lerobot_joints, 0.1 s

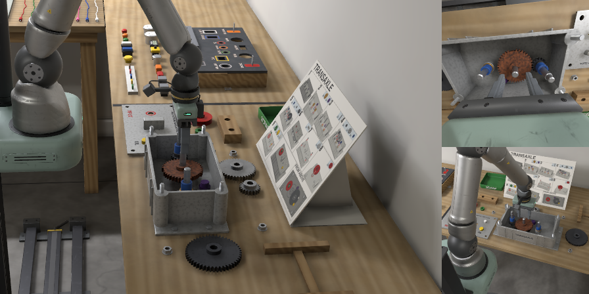R joints 10 18 -15 129 8 34 -31, 390 -152 126, 1 0 -100, -1 100 0, 45. Torso joints 576. Camera 173 -1766 957, 17 87 -46, 99 -16 6
{"j1.pos": 10.2, "j2.pos": 17.8, "j3.pos": -14.7, "j4.pos": 129.0, "j5.pos": 8.2, "j6.pos": 33.6, "j7.pos": -31.4, "grip.pos": 41, "t1.pos": 576.0}

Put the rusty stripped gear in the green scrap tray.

{"j1.pos": 10.5, "j2.pos": 18.5, "j3.pos": -14.6, "j4.pos": 129.0, "j5.pos": 8.4, "j6.pos": 33.1, "j7.pos": -31.7, "grip.pos": 41, "t1.pos": 575.9}
